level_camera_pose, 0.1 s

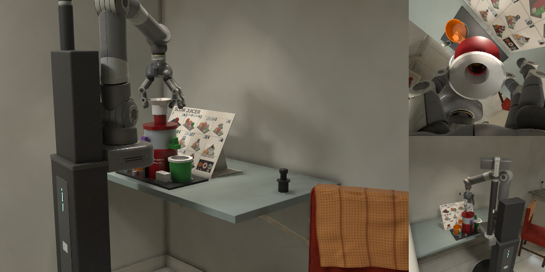R -190 258 2258, 0 100 0, 99 0 -15, 85, tips 0 -60 176, 30 94 176, 0 48 177, -30 94 177. Base. Camera 1317, 0 17 98, 100 1 0
R452564814500600500599500485085t500500500i500500500m500500500r500500500 B500500500

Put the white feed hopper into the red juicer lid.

R453567814499600500599501486070t500507500m500490500
